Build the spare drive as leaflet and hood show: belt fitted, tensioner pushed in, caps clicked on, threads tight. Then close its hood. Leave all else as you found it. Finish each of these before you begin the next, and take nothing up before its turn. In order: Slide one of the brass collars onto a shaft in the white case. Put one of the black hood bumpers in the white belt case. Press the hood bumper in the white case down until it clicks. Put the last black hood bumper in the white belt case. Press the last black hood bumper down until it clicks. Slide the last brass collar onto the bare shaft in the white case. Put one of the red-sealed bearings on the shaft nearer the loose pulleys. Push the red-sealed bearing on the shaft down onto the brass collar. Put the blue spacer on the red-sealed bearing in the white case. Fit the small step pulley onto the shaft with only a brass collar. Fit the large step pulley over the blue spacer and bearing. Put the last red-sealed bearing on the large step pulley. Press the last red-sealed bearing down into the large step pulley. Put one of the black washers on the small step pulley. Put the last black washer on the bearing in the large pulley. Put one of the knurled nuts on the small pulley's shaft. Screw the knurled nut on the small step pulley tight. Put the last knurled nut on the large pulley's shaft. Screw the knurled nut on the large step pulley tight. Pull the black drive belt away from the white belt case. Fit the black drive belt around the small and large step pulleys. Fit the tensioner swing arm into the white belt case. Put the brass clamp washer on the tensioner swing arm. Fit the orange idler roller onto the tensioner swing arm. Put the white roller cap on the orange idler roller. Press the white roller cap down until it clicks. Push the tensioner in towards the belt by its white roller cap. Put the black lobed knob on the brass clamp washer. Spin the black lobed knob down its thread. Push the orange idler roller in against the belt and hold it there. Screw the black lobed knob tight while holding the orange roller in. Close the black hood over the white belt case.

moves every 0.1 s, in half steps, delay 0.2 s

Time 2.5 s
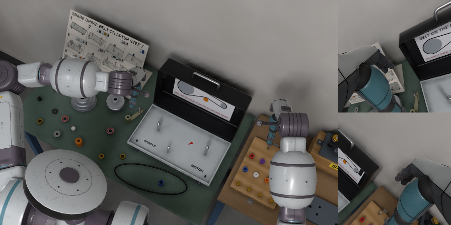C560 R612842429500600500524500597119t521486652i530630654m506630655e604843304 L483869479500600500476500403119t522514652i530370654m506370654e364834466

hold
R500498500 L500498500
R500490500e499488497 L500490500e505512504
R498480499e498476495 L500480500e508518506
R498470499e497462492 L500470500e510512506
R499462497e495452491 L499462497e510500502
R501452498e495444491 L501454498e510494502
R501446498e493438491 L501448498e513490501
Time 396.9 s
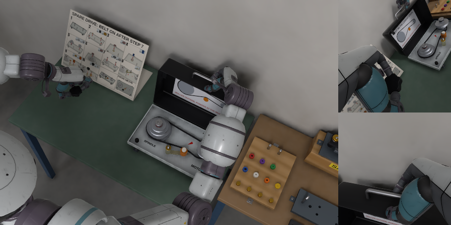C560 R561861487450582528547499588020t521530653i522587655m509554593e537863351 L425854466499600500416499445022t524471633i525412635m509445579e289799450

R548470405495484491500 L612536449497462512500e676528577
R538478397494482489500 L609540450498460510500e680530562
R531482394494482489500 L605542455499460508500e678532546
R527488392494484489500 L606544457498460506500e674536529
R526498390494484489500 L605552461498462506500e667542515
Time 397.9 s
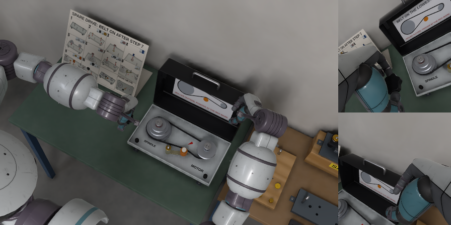C560 R579848440462592510525500597020t521530653i522587655m509554593e553855320 L477872445491599489469487406022t524471633i525412635m509445579e368815472

R508506386496484483500 L594572491508462497500e615552457
R511508385497484481500 L594576487510462496500e613548452
R513508386498484480500e495492396 L591578479513460495500e618524449
R513514386496484479500e488494398 L584580474513462495500e614522443
R512518388498484480500 L569576474512466496500e595534442
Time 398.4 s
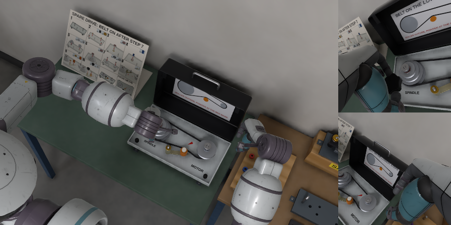C560 R582848411477597503512500599020t521530653i522587655m509554593e556853294 L502888442496600492502492400023t526471633i525412635m509444578e399827462

R513516391498486478500 L550566479510472498500e570540445
R509520404499488480500 L524542488505484498500
R508518423498490484500 L508516497503494499500
R503514456
R501508483497496497500 L499502502501500498500
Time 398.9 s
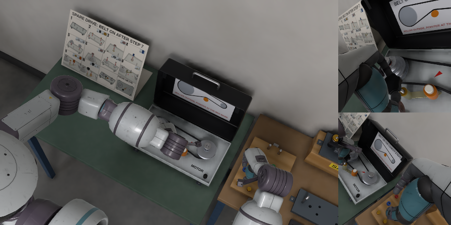C560 R586852386494600501501499600020t521530653i522587655m509554593e550853269 L518905437499600499528499404023t526471633i525412635m509444578e420834449

hold
hold
L500500500
hold
R500500500 L498502499
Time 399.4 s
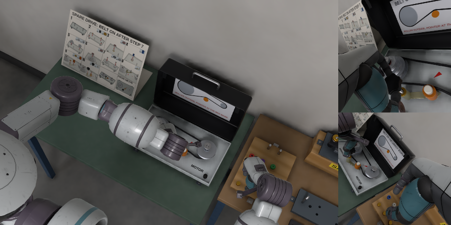C560 R587854378500600500497500600020t521530653i522587655m509554593e548854265 L518906438500600500529500404023t526471633i525412635m509444578e420834449

L497512501
L496526500
L496530500
L498526499
L498514499t500490498
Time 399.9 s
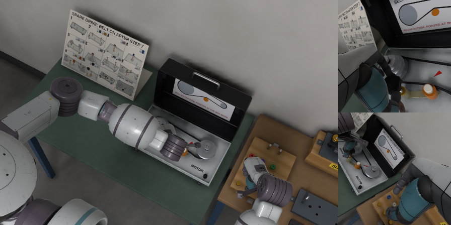C560 R587854378500600500497500600020t521530653i522587655m509554593e548854265 L518908437500600500529500404023t526471633i525412635m509444578e419836449

hold
hold
hold
L499498502500530500500e483478521
L498498504500562500500
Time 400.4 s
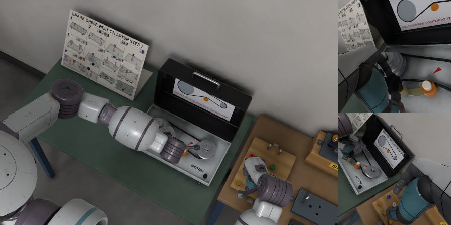C560 R587854378500600500497500600020t521530653i522587655m509554593e548854265 L517912437500600500529500404023t525472633i525413635m509444578e419838448

L498498504500578500500
L498498504500580500500e441456547
L498500504498580499500
L498498504499574497500t499492498i501508497e442456541
L499498502499548497500t500497499i501503499
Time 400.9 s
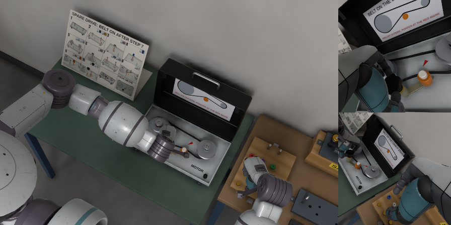C560 R587854378500600500497500600020t521530653i522587655m509554593e548854265 L517912438499600500489500401023t525472633i525413635m509444578e411830456

L497498501499522497500t500501500i500499500
hold
hold
L500500500t500501500i500500499
Lt499503500i499498500
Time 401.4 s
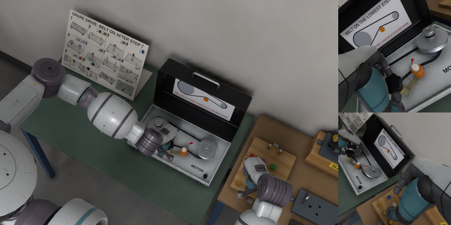C560 R587854378500600500497500600020t521530653i522587655m509554593e548854265 L517912438500600500448500414025t526473634i525411635m509444578e403824462

Lt499504500i499497500
hold
Lt500501500i500499500m500501505
Lt499499500m500501507
Lm500500507
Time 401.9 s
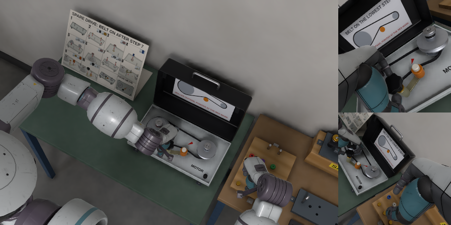C560 R587854378500600500497500600020t521530653i522587655m509554593e548854265 L517912438500600500449500414031t525477634i524408635m509444578e402824462

Lm500500508
Lm500500507
Lm500500506
hold
Rt500499500i500502500
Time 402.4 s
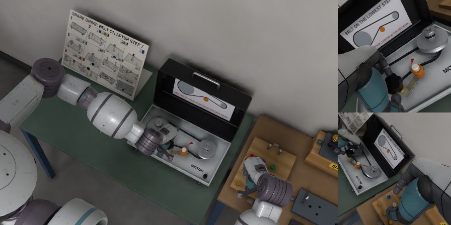C560 R587854378500600500497500600020t521530653i522587655m509554593e548854265 L517912438500600500449500414029t524476634i524408635m509445591e402824462

Rt500490502i499512502
Rt500475502i499528501
Rt500464500i499536498
Rt500467497i500529496
hold
hold
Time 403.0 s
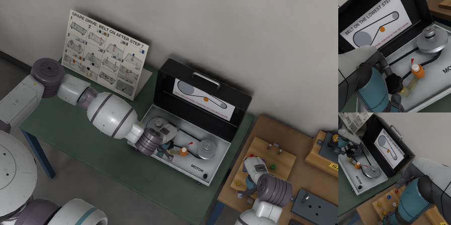C560 R587854378500600500497500600057t521506656i521614656m509554593e548854265 L517912438500600500449500414029t524476634i524408635m509445592e403824462

hold
hold
hold
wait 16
R482514516509502504500t500506501i500497501 L500500500500468500500
R465530533518504510500t500510501i500494501 L501500498499436502500e548534468
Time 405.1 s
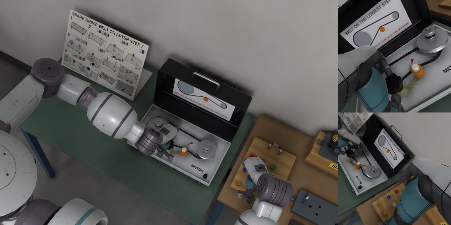C560 R587854378500600500497500600084t521487652i521628653m509554593e548854265 L517912438500600500449500414029t524476634i524408635m509445592e403824462

R451560545523504512500t500512501i500491501 L500502494499420502500
R451576549523506512500t500511500i500490500 L500500496502424501500e558538459
R447590554522506514500t500511500i500491500 L479500487502450501500
R445586560524506514500t500511500i500490500 L469496485
R441578564525504513500t500510499i500490500e419584529 L510496491
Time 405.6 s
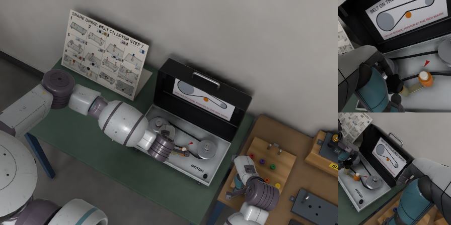C560 R577867388492599515501485599063t521501653i521616655m509554593e539867267 L517912437501600499499499400029t524476634i525408635m509445593e412832455

R436572566522504514500t501510493i500489494e421578534 L565500501
R438570567520506515500t502511485i501490489e423570535 L569502516
R438572565519506517500t502510482i502491484e423564533 L530502527
R430566564518506514500t501505489i503491486e420558532 L461500525
R422564563518504514500t501504494i502496492e416554530 L414498508
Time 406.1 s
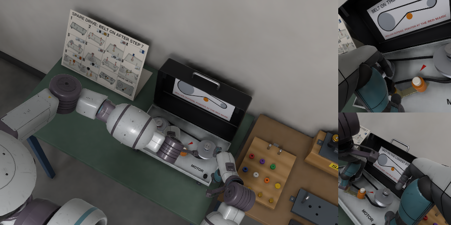C560 R562885406481592534509467594036t523520643i522598646m509554593e519887274 L523912438500600500503500400029t524476634i524408635m509445593e419833450

R419566560517504516500i500501501e414550529 L422500485t498500499
R426572554515504517500t500508497i500497500m500500498e417546528 L468502478500498500500t496498498
R443570550513504516500t500499499i500499498m499500500 L544504477
R465564542510504513500t500499501i500499499 L590504492e572496463
R479554535508502508500t501508498i502490496m500500498 L574500514
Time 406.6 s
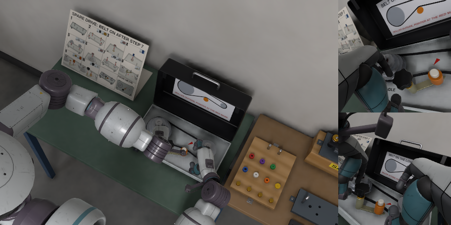C560 R542902422470583547517456588024t524528633i524591637m509554592e499900283 L512911437501600500503500400029t524476633i525408635m509445593e410833455

R485548531t499500500i500500499m501500500 L523498527
R484546532t500498500i500502500 L452500528
R483544536m500500502 L412500509e427500539
R489536537 L426500486t499499500
R496524535 L476500475
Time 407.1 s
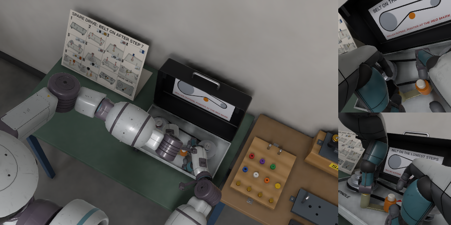C560 R538915431467579552521453586025t524527633i525590635m509554592e490905289 L519911439500600500503500400031t526478634i525408635m509445593e416833452

R504512536 L546502473
R512506533 L588504491e570498462
R512502529 L571502516
R508498527 L525500530
R502500522 L454500527
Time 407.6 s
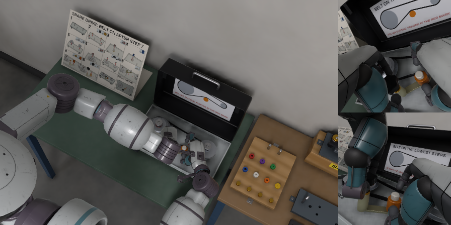C560 R538920440467579551520453586027t525525633i525591635m509554593e490905297 L522912436500600500503500400030t524476633i524406635m509445593e416834451

R499498523t499501500 L412498509e429498540
R498498521 L426498485
R499498519 L473500476t497498499
Rt500501499 L546502473
R507502505 L586504492e570498462
